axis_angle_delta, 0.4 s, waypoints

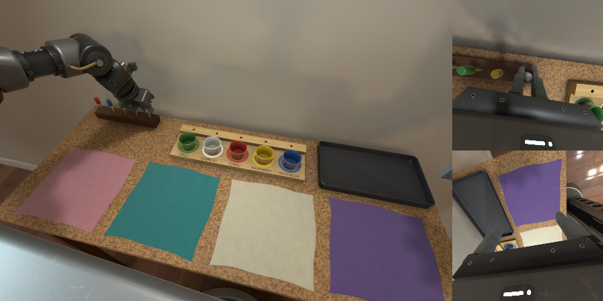R 400 -330 1093, 0 0 -100, -100 -1 0, 110. L 643 464 922, 42 -1 -91, -4 -100 0, 15. Base. Head 16 51. Camera 124 21 1447, 61 17 -78, 27 -96 0

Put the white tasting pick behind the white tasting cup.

right position: 0.0 0.0 0.0; rotation: 0.91 0.40 0.03 0.4
left position: 0.0 0.0 0.5; gripper: 1.0
base: 0.0 0.0 -0.1
